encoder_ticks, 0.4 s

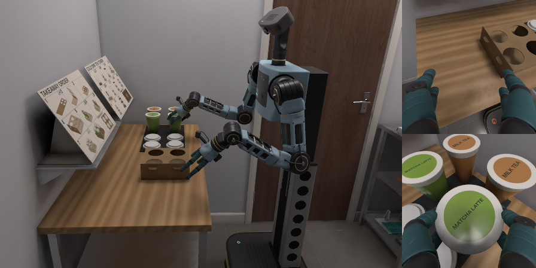R joints 6 13 3 106 -17 -79 132, 527 -416 101, 49 -50 -71, -71 -71 0, 76, tips 18 -44 131, 19 47 131, -19 42 132, -19 -40 132. L joints -14 12 20 133 37 -81 67, 449 292 150, 67 -24 -71, -34 -94 0, 112, tips 19 66 131, 19 -66 131, -19 -66 131, -19 66 131. Torso joints 793. Base. Camera 488 1390 717, -6 -93 -37, -100 6 2
2113,2201,2087,3257,1856,1145,3553,76,18,-44,131,19,47,131,-19,42,132,-19,-40,132,1892,2180,2278,3562,2474,1124,2807,112,19,66,131,19,-66,131,-19,-66,131,-19,66,131,793,0,0,2048

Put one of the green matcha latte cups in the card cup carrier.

2153,2206,2084,3337,1880,1052,3488,62,18,-32,131,19,24,131,-19,24,131,-19,-24,131,1891,2180,2279,3562,2475,1125,2806,112,19,66,132,19,-66,131,-19,-66,131,-19,66,131,793,0,0,2048
